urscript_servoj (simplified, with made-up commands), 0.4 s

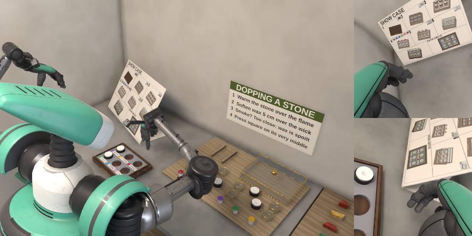R joints 89 15 -80 88 68 -62 23, 525 121 98, 0 0 -100, 63 78 0, 48, tips 15 15 125, 24 78 126, 6 79 126, -10 40 66, -21 39 59. L joints -50 75 107 115 96 -100 11, 332 462 325, 0 0 -100, -100 0 0, 96, tips 15 12 123, 21 -106 124, 4 -106 125, -13 -107 122, -28 -104 102. Torso joints 230. Base. Camera -309 -636 932, 69 49 -53, 59 -81 1
right: servoj([1.5610, 0.2661, -1.4034, 1.5309, 1.1795, -1.0846, 0.4027])
right: rq_move(127)
right: set_thumb([0.015, 0.015, 0.125])
right: set_index([0.024, 0.078, 0.126])
right: set_middle([0.006, 0.079, 0.126])
right: set_ring([-0.010, 0.040, 0.066])
right: set_little([-0.021, 0.039, 0.059])
left: servoj([-0.8768, 1.3091, 1.8639, 2.0116, 1.6819, -1.7423, 0.1930])
left: rq_move(0)
left: set_thumb([0.015, 0.012, 0.123])
left: set_index([0.021, -0.106, 0.124])
left: set_middle([0.004, -0.106, 0.125])
left: set_ring([-0.013, -0.107, 0.122])
left: set_little([-0.028, -0.104, 0.102])
set_torso([0.230])
set_base([0.000, 0.000, 0.0000])

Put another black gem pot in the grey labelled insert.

right: servoj([1.5081, 0.4698, -1.3056, 1.5016, 1.4108, -1.0873, -0.0548])
right: set_ring([-0.010, 0.040, 0.065])
left: servoj([-0.8766, 1.3094, 1.8643, 2.0113, 1.6814, -1.7432, 0.1926])
set_base([0.000, 0.000, -0.0001])
